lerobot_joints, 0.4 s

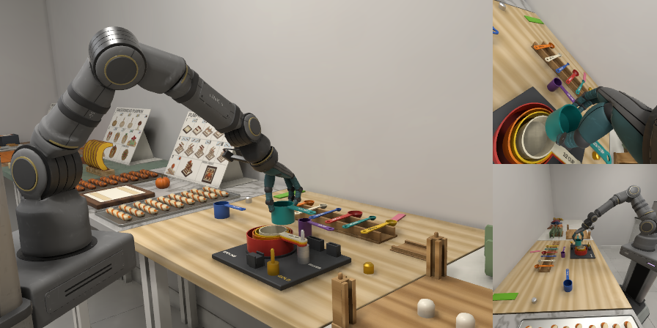R joints 93 37 53 107 -54 18 22, 415 -342 125, -1 -2 -100, 86 -50 0, 49, tips 12 9 105, 18 70 105, 3 70 105. Torso joints 595. Base. Camera -657 -732 444, 90 40 -19, 39 -92 -6
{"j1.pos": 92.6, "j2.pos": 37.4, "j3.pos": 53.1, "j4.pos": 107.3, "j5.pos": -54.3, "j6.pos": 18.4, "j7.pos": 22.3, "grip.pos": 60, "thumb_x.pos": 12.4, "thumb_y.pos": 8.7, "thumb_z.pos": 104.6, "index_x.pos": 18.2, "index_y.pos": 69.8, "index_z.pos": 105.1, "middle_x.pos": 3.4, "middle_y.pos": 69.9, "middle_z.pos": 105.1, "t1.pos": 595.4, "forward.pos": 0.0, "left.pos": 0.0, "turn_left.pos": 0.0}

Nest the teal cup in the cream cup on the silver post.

{"j1.pos": 96.0, "j2.pos": 34.0, "j3.pos": 54.7, "j4.pos": 114.0, "j5.pos": -55.4, "j6.pos": 15.3, "j7.pos": 23.6, "grip.pos": 42, "thumb_x.pos": 12.9, "thumb_y.pos": 21.7, "thumb_z.pos": 103.6, "index_x.pos": 17.8, "index_y.pos": 61.2, "index_z.pos": 104.4, "middle_x.pos": 3.5, "middle_y.pos": 65.4, "middle_z.pos": 104.4, "t1.pos": 595.1, "forward.pos": 0.0, "left.pos": 0.0, "turn_left.pos": 0.0}
